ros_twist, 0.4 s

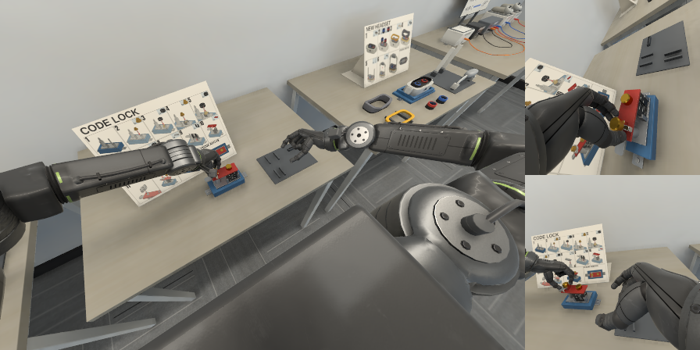R 396 -302 193, 13 75 -64, 98 -17 0, 32, tips 12 8 104, 12 70 105, 5 37 62, -8 34 55, -18 33 50. L 514 -88 109, -1 1 -100, -70 71 1, 26, tips 13 -20 105, 19 -58 106, 5 -59 106, -8 -33 55, -18 -32 50. Base. Camera 114 -39 620, 48 -29 -83, -52 -86 0

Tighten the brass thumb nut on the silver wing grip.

right_twist: {linear: {x: 0.000, y: 0.000, z: 0.000}, angular: {x: 0.00, y: 0.00, z: 0.00}}
right_gripper: {position: 0.033}
right_thumb: {thumb_x: 0.000, thumb_y: 0.000, thumb_z: 0.000}
right_index: {index_x: 0.000, index_y: 0.000, index_z: 0.000}
right_middle: {middle_x: 0.000, middle_y: 0.000, middle_z: 0.000}
right_ring: {ring_x: 0.000, ring_y: 0.000, ring_z: 0.000}
right_little: {little_x: 0.000, little_y: 0.000, little_z: 0.000}
left_twist: {linear: {x: 0.002, y: 0.001, z: 0.002}, angular: {x: -0.01, y: -0.01, z: 0.80}}
left_gripper: {position: 0.026}
left_thumb: {thumb_x: 0.000, thumb_y: 0.000, thumb_z: 0.000}
left_index: {index_x: 0.000, index_y: 0.000, index_z: 0.000}
left_middle: {middle_x: 0.000, middle_y: 0.000, middle_z: 0.000}
left_ring: {ring_x: 0.000, ring_y: 0.000, ring_z: 0.000}
left_little: {little_x: 0.000, little_y: 0.000, little_z: 0.000}
cmd_vel: {linear: {x: 0.000, y: 0.000}, angular: {z: 0.000}}
